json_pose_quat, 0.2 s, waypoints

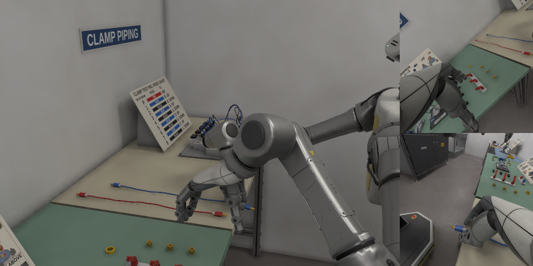R 481 132 873, -31 -16 -94, -14 98 -13, 11, tips 15 31 134, 16 70 135, 7 47 80, -11 43 71. L 403 529 1051, 0 0 -100, -100 0 0, 104, tips 9 10 133, 25 -112 135, 7 -113 135, -11 -113 131. Base. Camera 120 1146 1469, 43 -85 -32, -89 -45 -1
{"right": {"position": [0.481, 0.132, 0.873], "rotation": [0.163, 0.057, -0.982, 0.074], "gripper": 0.011, "thumb": [0.015, 0.031, 0.134], "index": [0.016, 0.070, 0.135], "middle": [0.007, 0.047, 0.080], "ring": [-0.011, 0.043, 0.071]}, "left": {"position": [0.403, 0.529, 1.051], "rotation": [0.001, 0.707, -0.707, 0.000], "gripper": 0.104, "thumb": [0.009, 0.010, 0.133], "index": [0.025, -0.112, 0.135], "middle": [0.007, -0.113, 0.135], "ring": [-0.011, -0.113, 0.131]}, "base": [0.000, 0.000, 0.000]}

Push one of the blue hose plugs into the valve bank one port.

{"right": {"position": [0.475, 0.132, 0.866], "rotation": [0.205, 0.034, -0.971, 0.122], "index": [0.016, 0.071, 0.136], "ring": [-0.011, 0.044, 0.071]}, "left": {"position": [0.403, 0.529, 1.052]}}
